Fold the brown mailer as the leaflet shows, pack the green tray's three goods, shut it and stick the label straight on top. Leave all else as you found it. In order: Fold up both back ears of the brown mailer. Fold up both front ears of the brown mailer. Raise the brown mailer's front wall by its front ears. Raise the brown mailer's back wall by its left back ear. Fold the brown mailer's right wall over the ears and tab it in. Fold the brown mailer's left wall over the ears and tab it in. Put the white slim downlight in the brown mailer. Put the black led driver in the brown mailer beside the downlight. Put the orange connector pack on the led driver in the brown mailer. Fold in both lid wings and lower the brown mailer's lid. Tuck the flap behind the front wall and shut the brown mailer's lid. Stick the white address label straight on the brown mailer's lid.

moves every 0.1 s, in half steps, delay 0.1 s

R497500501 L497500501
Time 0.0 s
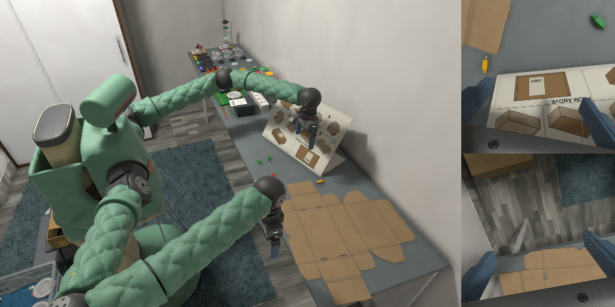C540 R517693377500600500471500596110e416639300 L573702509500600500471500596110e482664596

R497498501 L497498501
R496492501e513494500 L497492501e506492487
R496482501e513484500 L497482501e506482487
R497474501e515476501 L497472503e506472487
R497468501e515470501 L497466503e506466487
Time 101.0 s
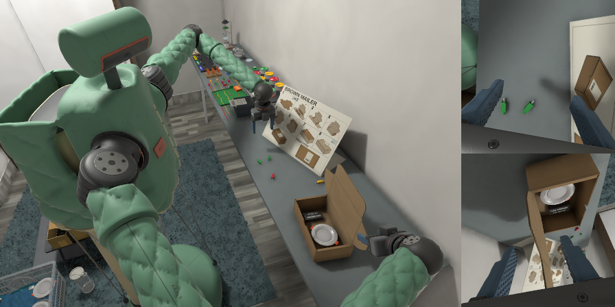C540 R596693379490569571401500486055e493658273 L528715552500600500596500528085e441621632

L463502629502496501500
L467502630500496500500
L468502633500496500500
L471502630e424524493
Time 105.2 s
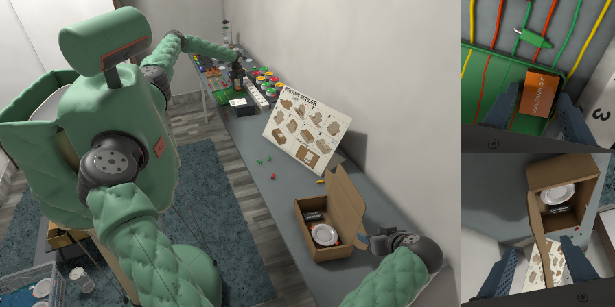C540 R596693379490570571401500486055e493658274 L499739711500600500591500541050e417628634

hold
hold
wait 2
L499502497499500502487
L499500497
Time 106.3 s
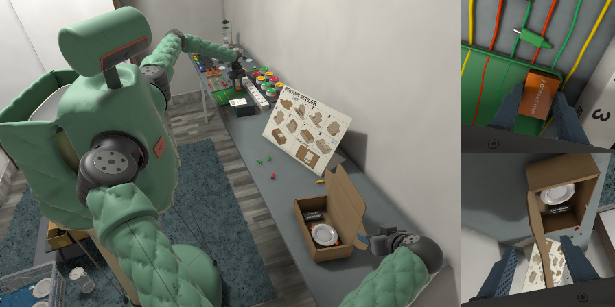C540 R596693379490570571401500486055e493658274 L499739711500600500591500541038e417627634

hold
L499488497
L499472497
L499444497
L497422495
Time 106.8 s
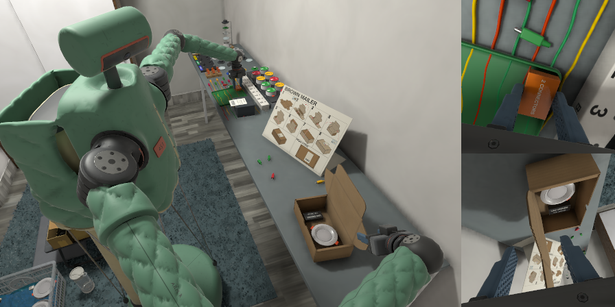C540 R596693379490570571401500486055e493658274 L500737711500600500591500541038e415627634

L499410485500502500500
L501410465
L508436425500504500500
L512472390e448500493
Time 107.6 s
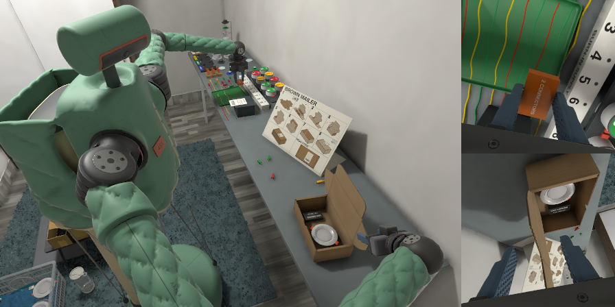C540 R596693379490570571401500486055e493658274 L503714683500600501593499538038e392626632

L515502362497502501500
L516504360497504501500e500498500
L514504363e506502502
L516504364498504499500e514502503
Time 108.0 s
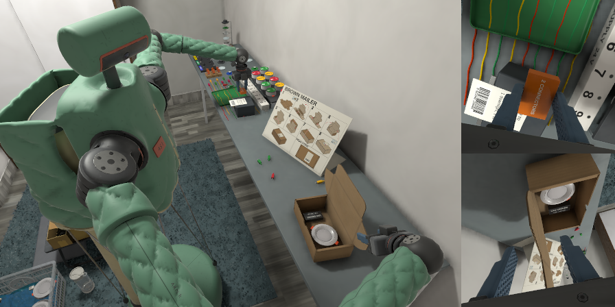C540 R596693379490570571401500486055e493658274 L507715653500600501593500536038e387625631

L517504360e521500505
L516502364498502499500e534498507
L515504362497504501500e542504508
L516502366497504501500
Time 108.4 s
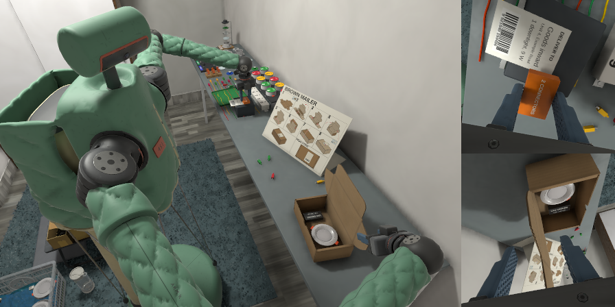C540 R596693379490570571401500486055e493658274 L511715624500600501594499534038e389625632

L518502365498504499500
L517504367
L519502367498504499500
L524502367
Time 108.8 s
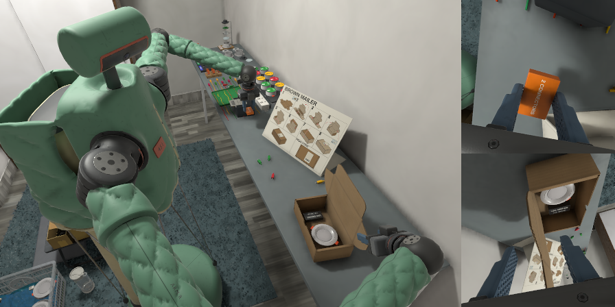C540 R596693379490570571401500486055e493658274 L515715595500600501595500531038e399624633

L526504372500504500500
L531502369
L534502372498504499500
L539502372498504499500
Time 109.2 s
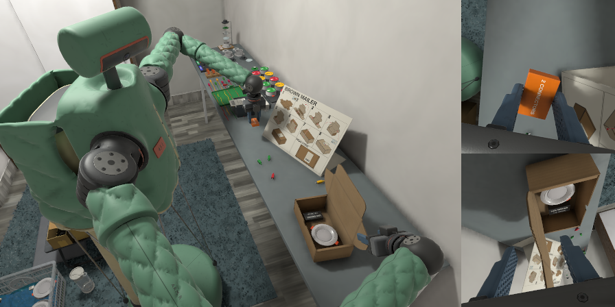C540 R596693379490570571401500486055e493658274 L521715567500600501596500529038e420625634

Re510500508 L541502377499504502500e651504477
L545502374499504502500e660496469
L547500379498504499500
L545502378498504499500
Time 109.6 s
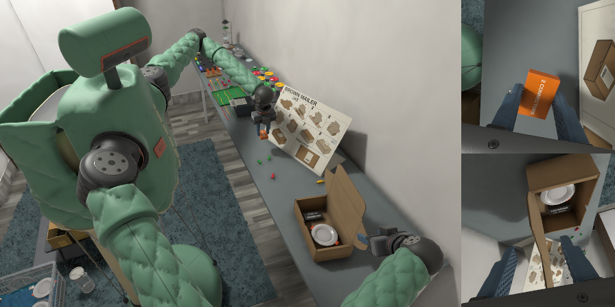C540 R596693379490569571401500486055e493658274 L530715539500600501597500526038e450626630

L545502380500504500500
L546502376500504500500e651506428
L548500375498504499500e646500418
L549500379499504497500e635500412
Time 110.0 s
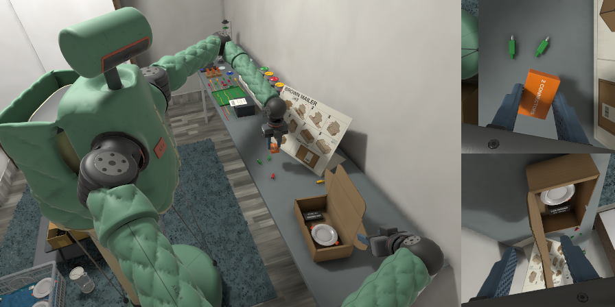C540 R596693378490569571401500486055e493658273 L541715511499600501597501523038e481628617

L546502381499504497500e624506409
L545502380498504499500e618510400
L545502380500504500500e614508393
L544504376500504500500e608510386
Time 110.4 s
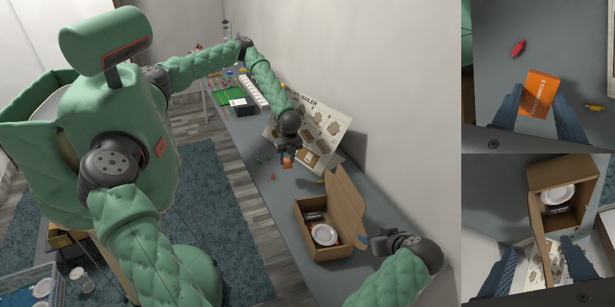C540 R596693378490569571401500486055e493657273 L552715484500600500598500520038e507629599

L543502377498504499500e596508385
L540506376498504499500
L536510381499504497500
L536506386499504497500
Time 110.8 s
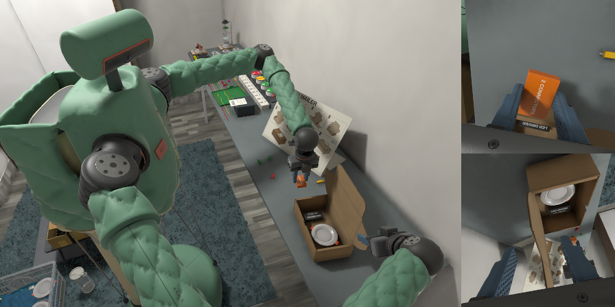C540 R596693378490569571401500486055e493659273 L561716457499600501599501517038e528631575

L529508400498504499500e555512394
L522508421e542504413
L515504448499502497500
L508506471
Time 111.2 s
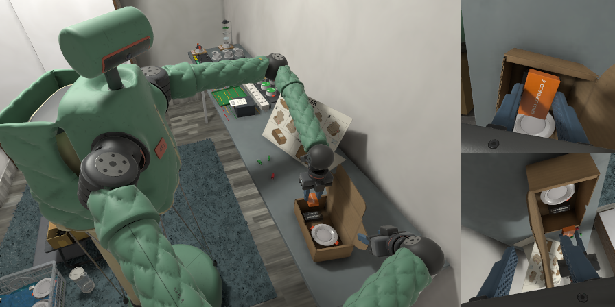C540 R596693378490569571401500486055e493657273 L569717435499600500599501515038e539633555

L504500487
L500502500500500500500
hold
L497500501
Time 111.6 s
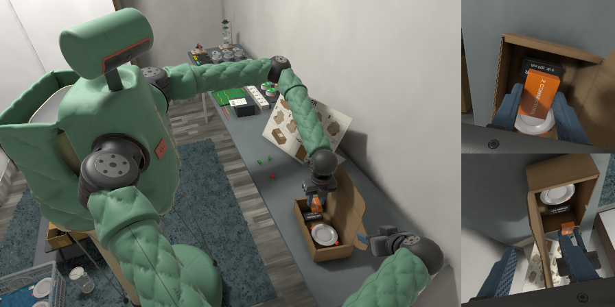C540 R596693379490569571401500486055e493658273 L570718430500600500599500514038e541634550

hold
hold
L496500505
hold
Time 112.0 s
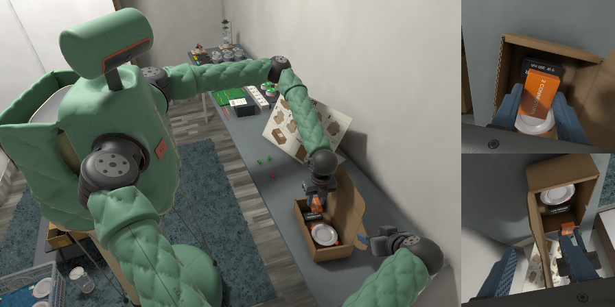C540 R596693378490569571401500486055e493658273 L570718430500600500599500514038e541634550

L498502506
L499502504
hold
hold
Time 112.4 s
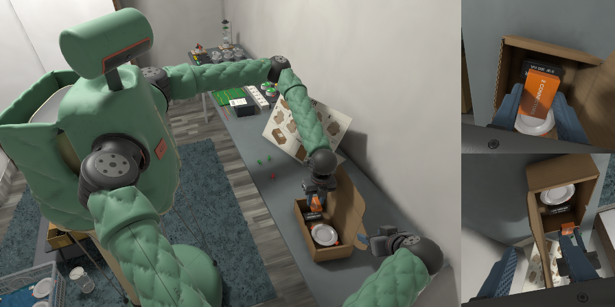C540 R596693379490569571401500486055e493658273 L570718431500600500599500514038e540634551

L499510502
L500522500
L502540501
L503554499
L503560499
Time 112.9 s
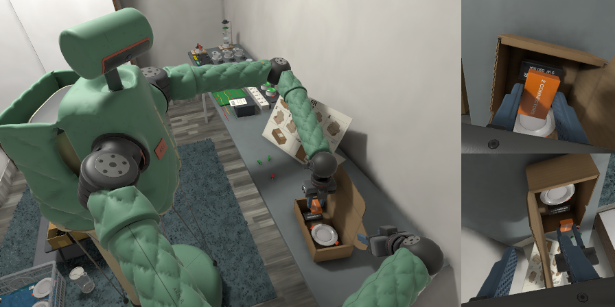C540 R596693379490569571401500486055e493658273 L570722431500600500599500514038e541637550

L503552499e506524477
L500538500
L499524502
L499514504
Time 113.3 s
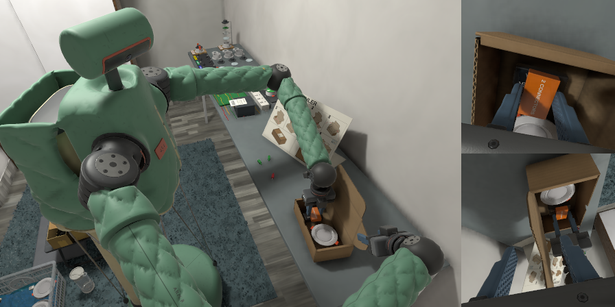C540 R596693379490569571401500486055e493658273 L571733430500600500599500514038e541642548

L499508504
L497504501
L497504501
hold
hold
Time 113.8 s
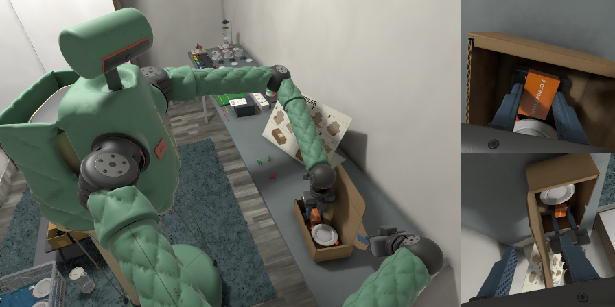C540 R596693379490569571401500486055e493658273 L571735430500600500599500514038e541643548

L497504501500500500511
hold
hold
hold
hold
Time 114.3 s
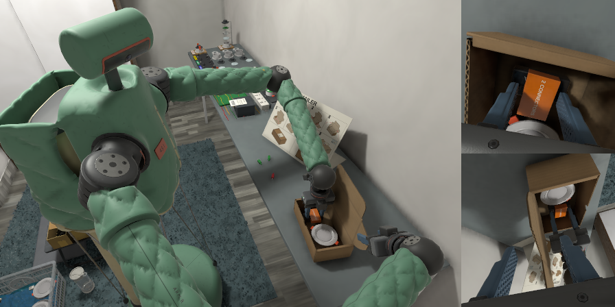C540 R596693379490569571401500486055e493658273 L571735430500600501599500514049e541643547

hold
L493484502
L487464502
L478438503498500499500
L472420509494500500500e496460524
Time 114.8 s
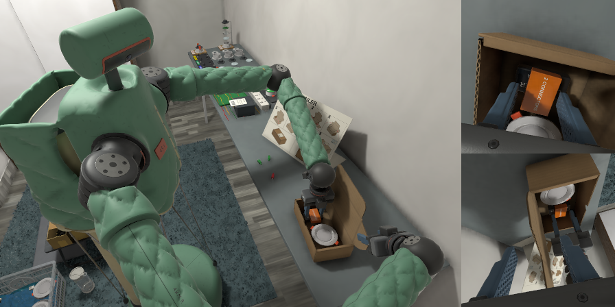C540 R596693379490569571401500486055e493658273 L570732430500600500599500514049e541642548

L473418529482500498500
L480432548470500496500
L482446559466500495500
L485450563463500496500
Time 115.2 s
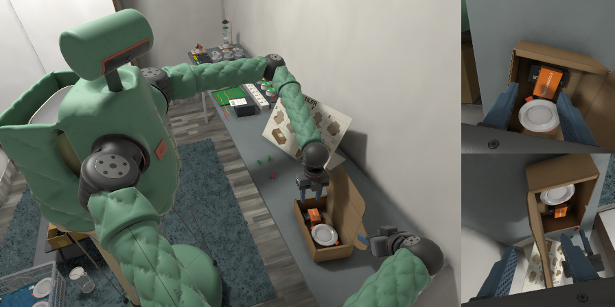C540 R596693379490569571401500486055e493658273 L565715435502599488599500514049e534636564

L497450558463500496500
L509450554461500495500e431502585
L525450544462500494500e439504568
L542450537464500494500
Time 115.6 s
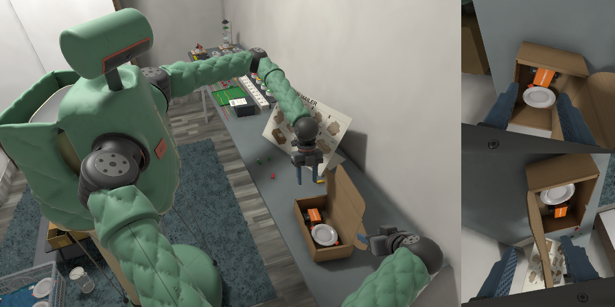C540 R596693379490570571401500486055e493658273 L564704448505592461599500514049e518637587

L556454534464500494500
L560462529466500495500
L558478522472500497500
L552492513478500497500
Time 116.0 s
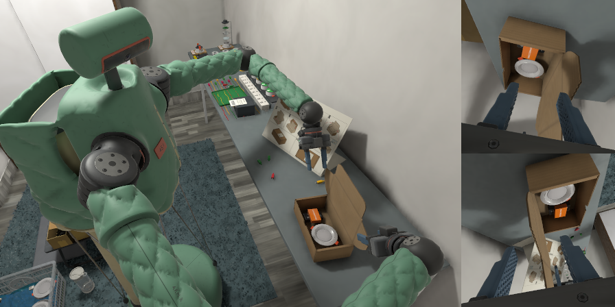C540 R596693378490569571401500486055e493658273 L576693455509578439599500514049e507640598

L539500505484500497500
L525502502490498499500e510512489
hold
L499500502498500499500
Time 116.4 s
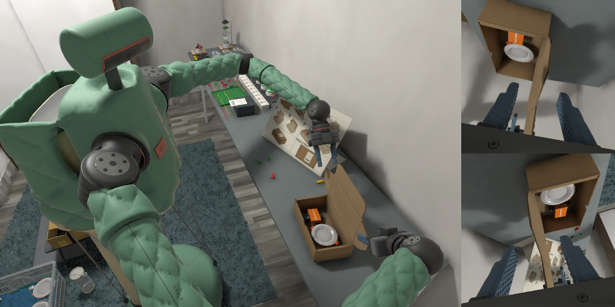C540 R596693379490569571401500486055e493658273 L585693456510570429599500514049e505645598

hold
hold
R499506510 L511502504500500500506
R497512520 L527502507
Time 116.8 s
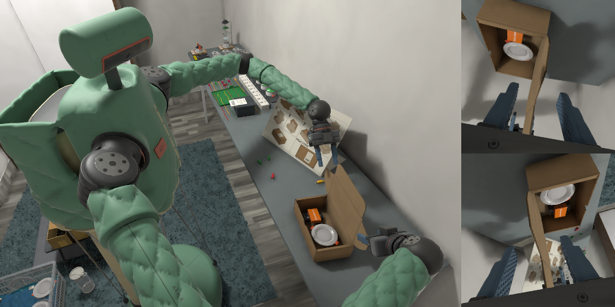C540 R596693379490569571401500486055e493658273 L585692457510570429599500514049e505645599

R495524534499500502500 L551504513499500502500
R493532546 L566508518501500504500
R494536555499500502500 L564520517501500504500e536512462
R494536555499500504500 L551532511499500504500e534514463
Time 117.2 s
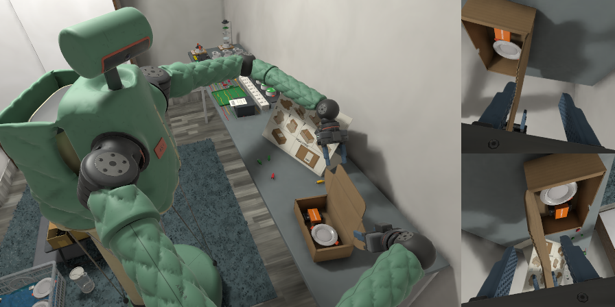C540 R595697385489569571401499486055e495661276 L596693459509570429599502514055e508647595

R492532550e530514531 L525542506
R492526542 L501546498500500500500
R494516530500500500500 L492536499
R496510518 L494522500
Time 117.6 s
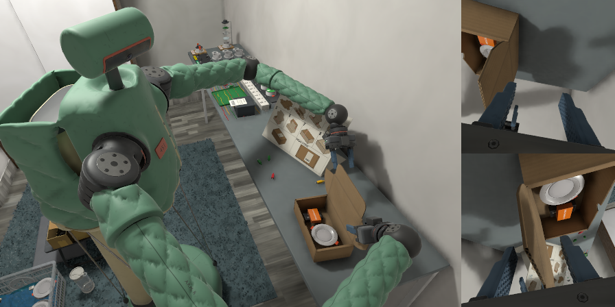C540 R595704395488570571401497486055e499664280 L602702459507570428599504513055e511650591

R497506509
hold
L497502501
hold
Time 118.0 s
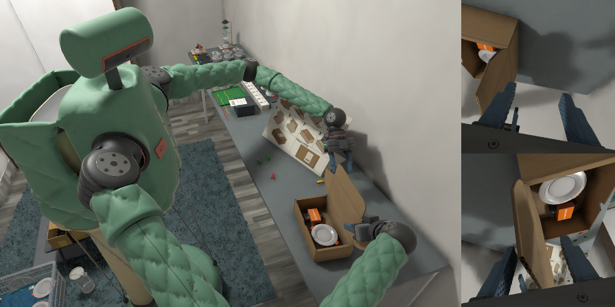C540 R594706398488569571401497486055e500665282 L602704459507570429599504514055e511651591

hold
hold
R499498502
R499498504
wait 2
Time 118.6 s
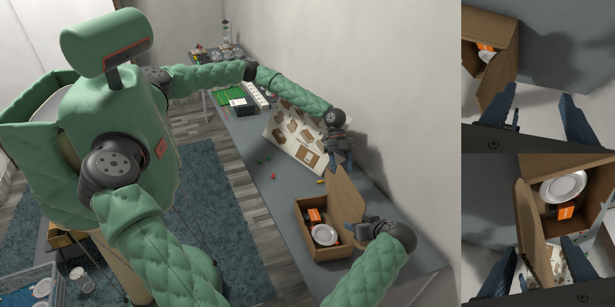C540 R594706398488569571401497486055e500665282 L602704459507570429599504514055e511651591

hold
R499500502500500500460
R499500502500500500460
R497500501500500500460
R497500503500500500460
R497500503500500500472
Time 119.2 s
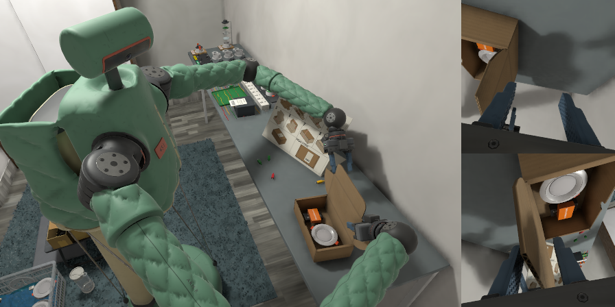C540 R595706398488569571401496486027e500665282 L602704459507570429599504514055e511651591

hold
hold
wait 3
L493500502
L483500501
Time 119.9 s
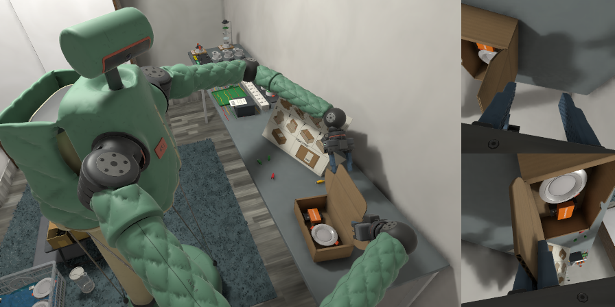C540 R594706398487569571401496486002e500665282 L602704459507570429599504514055e511651591

L469502498
L454502493
L446504484
L446506471e506498494
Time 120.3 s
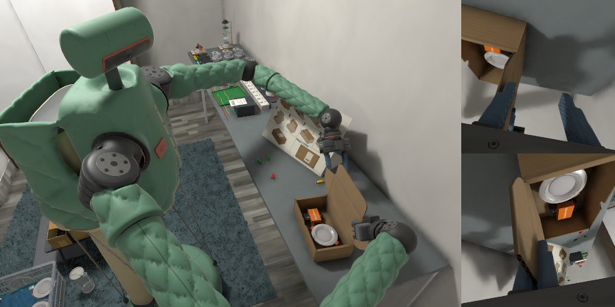C540 R594706398488569571401496486002e500665282 L596704458507570429599504514055e509651593

L456506460e519498481
R499502502 L469508449e529504470
L479508444e536506462
L487506443
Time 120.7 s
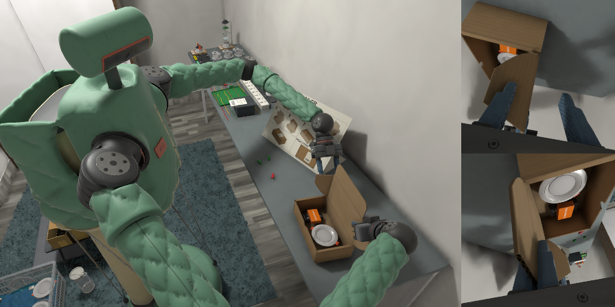C540 R594706398487569571401497485002e500665282 L587705450507570429599504514055e510651592

L499504451
L511502461
L517500476
L513500487
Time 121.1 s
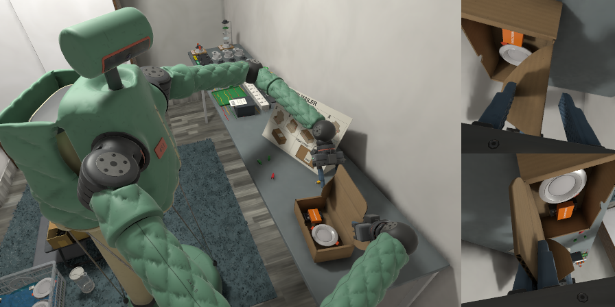C540 R595706398487569571401496486002e500665282 L587706440507570429599504513055e515652586

L506500496
L501500498
hold
hold
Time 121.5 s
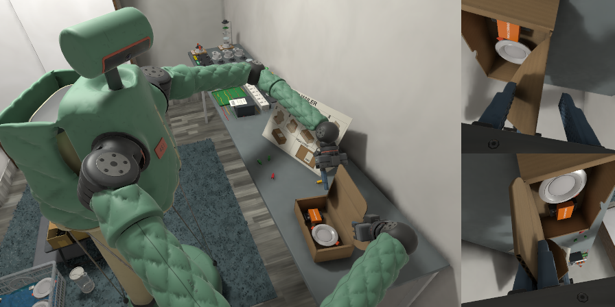C540 R595706398488569571401497486002e500665282 L589706438507570429599504513055e517652584

hold
L497500501500500500460
L497500501500500500460
L499500502500500500460
L499502502498500499460
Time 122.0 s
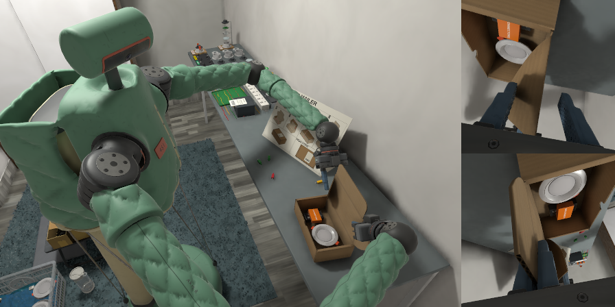C540 R595706398488569571401497486002e500665282 L589706438507570429599504513043e517652584

L499502504498500499478
L499502504500498500500
R497502501499500502500
hold
hold
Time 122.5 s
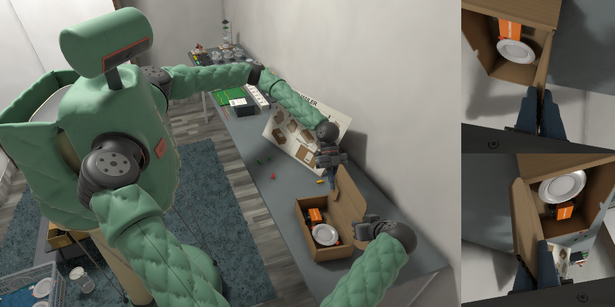C540 R595706398488569571401497486002e500665282 L589706438506569428599504512006e517653584

R497502501500500500540
R497502501500500500540
R497502501499500502540
R497498501500500500530
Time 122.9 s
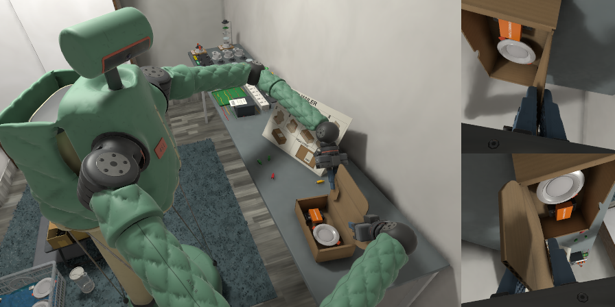C540 R595706398488569571401496486036e500665282 L589706438507569428599504513006e517653584

hold
hold
hold
hold
R499496496
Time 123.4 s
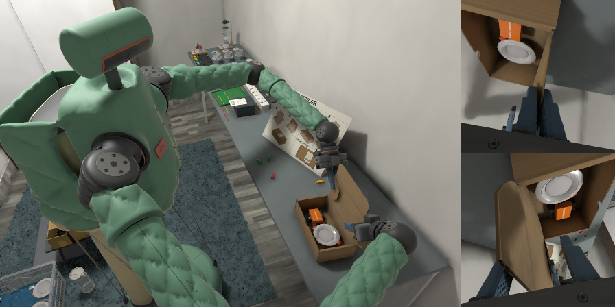C540 R594706398488569571401496486056e500665282 L589706438507569428599504514006e517652584

R502486482
R503470461
R506454437
R517448430e500468487
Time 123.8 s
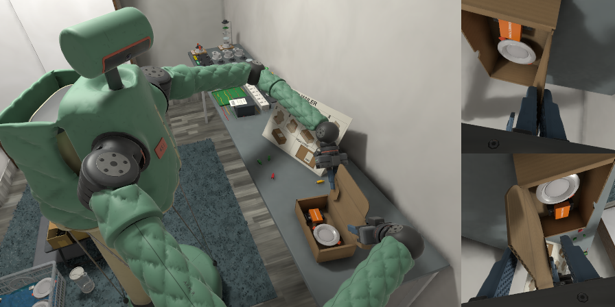C540 R595701391488569571401497487056e498663280 L589706438507569428599504514006e517652584

R534454437
R553470461
R571490488
R568516504
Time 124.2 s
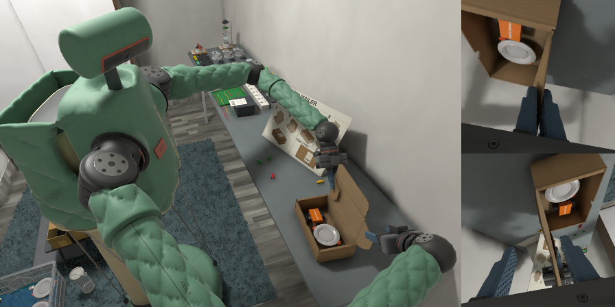C540 R605693380488569571401497486056e499658278 L589706438507570429599504514006e517652584

R544544508
R509554505e522520529
R476548502e502516507
R456532500e485508489
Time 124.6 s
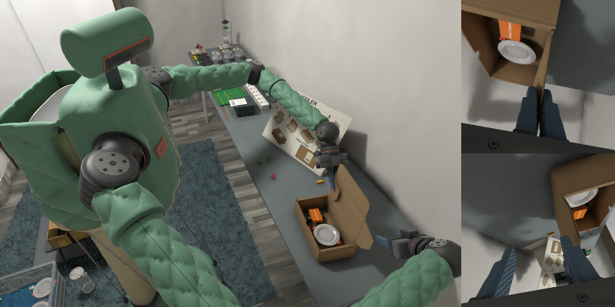C540 R612701380487569571401496486056e505661285 L589706438507569428599504514006e517652584

R445518500e480510485
R444506509e482506485
R444508521
R451508534
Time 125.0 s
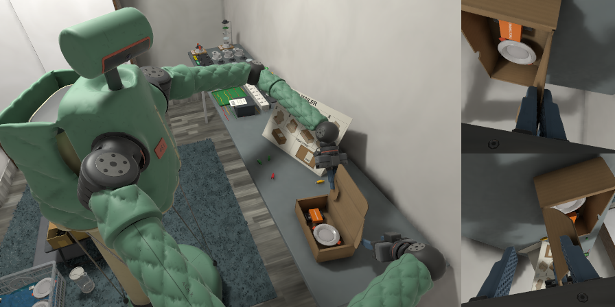C540 R601704381488569571401497487055e498662279 L589706438507570429599503513006e517652584

R460508544
R471506549
R478504552
R488502549
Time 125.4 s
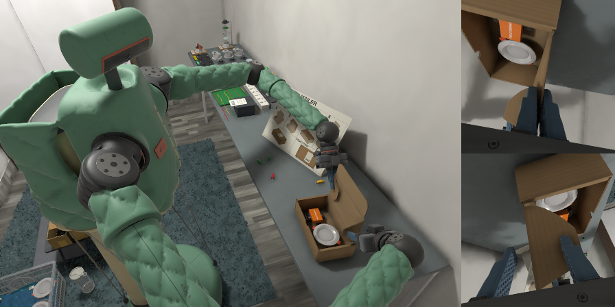C540 R594706390488569571401496487056e496664278 L589706438507570429599504513006e517653584

R502500539e529502527
R508502528
R506500519
R503500509
